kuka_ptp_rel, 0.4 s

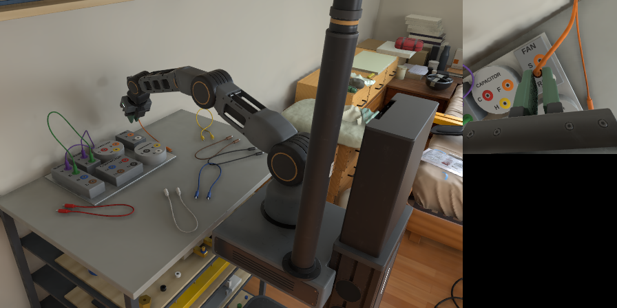R joints 6 64 45 -9 41 17, 777 -93 134, 50 -15 -85, -31 -95 -1, 11. Torso joints 518. Base. Camera -283 806 772, 48 -72 -50, -82 -58 4

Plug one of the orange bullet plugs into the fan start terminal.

PTP_REL {A1 -0.25, A2 8.00, A3 -9.72, A4 -0.54, A5 1.38, A6 0.04}
GRIP(0.2)
